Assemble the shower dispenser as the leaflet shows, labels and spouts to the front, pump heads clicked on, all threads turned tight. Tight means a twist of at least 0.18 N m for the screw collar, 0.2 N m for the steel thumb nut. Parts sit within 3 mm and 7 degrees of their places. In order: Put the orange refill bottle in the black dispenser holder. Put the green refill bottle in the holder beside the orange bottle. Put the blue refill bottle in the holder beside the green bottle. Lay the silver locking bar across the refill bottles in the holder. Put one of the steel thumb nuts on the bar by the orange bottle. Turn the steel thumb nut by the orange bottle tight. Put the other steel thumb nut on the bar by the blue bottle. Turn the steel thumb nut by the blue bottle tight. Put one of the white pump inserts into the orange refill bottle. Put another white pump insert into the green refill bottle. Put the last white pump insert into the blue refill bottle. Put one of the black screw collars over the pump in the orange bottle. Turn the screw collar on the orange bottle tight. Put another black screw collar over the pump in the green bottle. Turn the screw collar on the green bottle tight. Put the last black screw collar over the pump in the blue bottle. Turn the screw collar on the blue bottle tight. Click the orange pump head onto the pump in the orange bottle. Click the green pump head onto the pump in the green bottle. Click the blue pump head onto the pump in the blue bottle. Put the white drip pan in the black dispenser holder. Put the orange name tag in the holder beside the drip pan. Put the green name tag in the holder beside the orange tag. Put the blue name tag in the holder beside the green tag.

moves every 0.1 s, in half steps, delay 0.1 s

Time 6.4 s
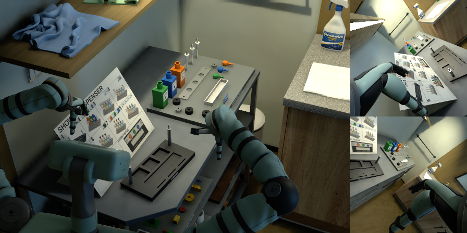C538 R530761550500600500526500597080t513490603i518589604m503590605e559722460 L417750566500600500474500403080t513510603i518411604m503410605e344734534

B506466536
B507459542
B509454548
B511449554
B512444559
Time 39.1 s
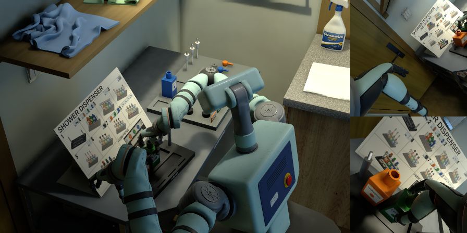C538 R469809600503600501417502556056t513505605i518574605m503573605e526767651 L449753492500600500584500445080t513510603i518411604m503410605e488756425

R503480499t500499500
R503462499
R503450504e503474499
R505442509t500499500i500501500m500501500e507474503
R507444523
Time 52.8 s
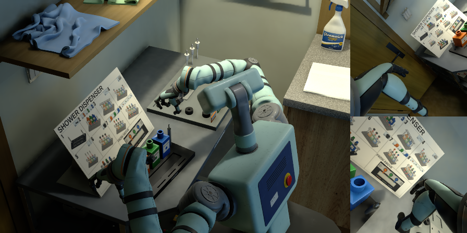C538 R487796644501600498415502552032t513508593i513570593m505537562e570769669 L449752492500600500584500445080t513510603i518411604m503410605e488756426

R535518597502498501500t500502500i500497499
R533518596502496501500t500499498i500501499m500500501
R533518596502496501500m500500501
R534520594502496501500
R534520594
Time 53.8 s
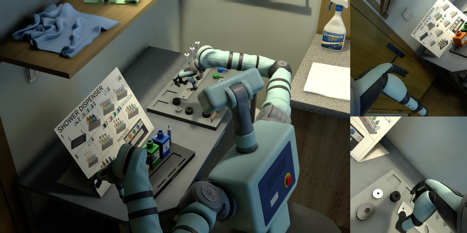C538 R504808698500600499411501546032t513508591i513570592m505537563e595772667 L449752492500600500584500445080t513510603i518411604m503410605e488756426

R533518593503496499500
R533518593
R532518591502498501500
R529516583502498501500
R522514564
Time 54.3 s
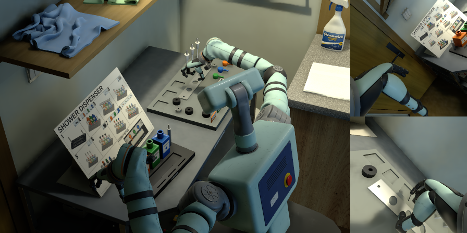C538 R512813722500600499410500544032t513508591i513570592m505537563e591778668 L449752492500600500584500445080t513510603i518411604m503410605e488756426

R513514542
R506518520
R500522504
R501512498
hold
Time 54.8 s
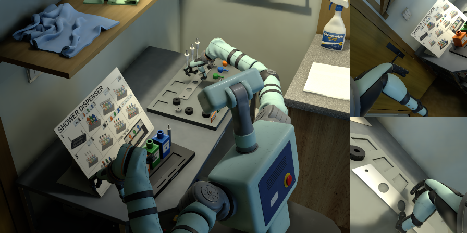C538 R514819731500600500410500544032t513508591i513570592m505537563e585782668 L449752492500600500584500445080t513510603i518411604m503410605e488756426

hold
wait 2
R499496497
R498496495
hold
hold
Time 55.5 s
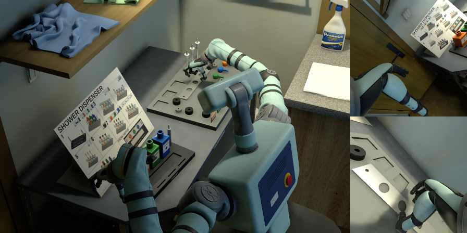C538 R514819730500600500410500544032t513508591i513570592m505537563e585782668 L449752492500600500584500445080t513510603i518411604m503410605e488756426

R501498498
R501508498
R500518496500498500500
R500520496
R501520498
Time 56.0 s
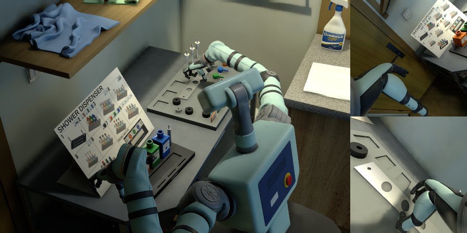C538 R514823730500600500410500543032t513508591i513570592m505537563e585784668 L449752492500600500584500445080t513510603i518411604m503410605e488756426

R501518498
R502514496
R502508496
hold
Rt500503499i500497500
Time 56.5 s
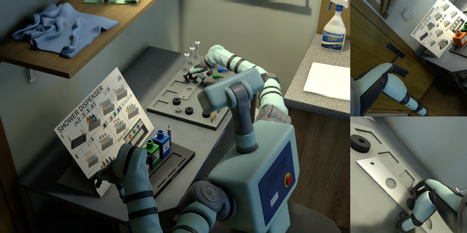C538 R514827730500600500410500543032t513509591i513570592m505537563e585786668 L449752492500600500584500445080t513510603i518411604m503410605e488756426

Rt500505499i500495500
Ri500498500
Rt501505500i500501500
Rt501504500
Rt501500500i500499500
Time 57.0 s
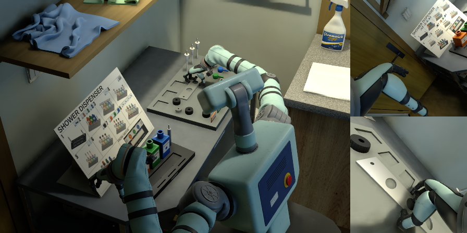C538 R514827730500600500410500543026t513514590i513568591m505537563e585786668 L449752492500600500584500445080t513510603i518411604m503410605e488756426

Rt500503499i501493499m500500499
Rt500508498i501487497m500500497
Rt500512498i502485496
Rm500500497
Rt501512497m500500497
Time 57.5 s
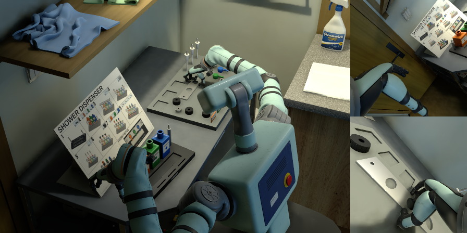C538 R514827730500600500410500543024t513515590i513566591m505537560e585786668 L449752492500600500584500445080t513510603i518411604m503410605e488756426

hold
Rm500500497
R501496498t501512497
R501486498
R501474498m500500498
R501458494
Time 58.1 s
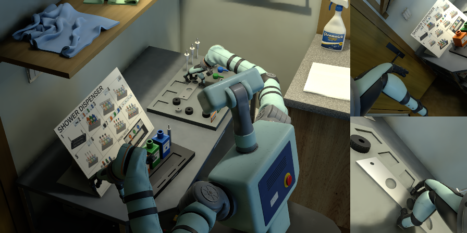C538 R514825730500600500410500543024t513515591i513566591m505537556e585785668 L449752492500600500584500445080t513510603i518411604m503410605e488756426

R497448488
R493452472m500501498
R486460455500502500500
R479468437
R474472421500502500500
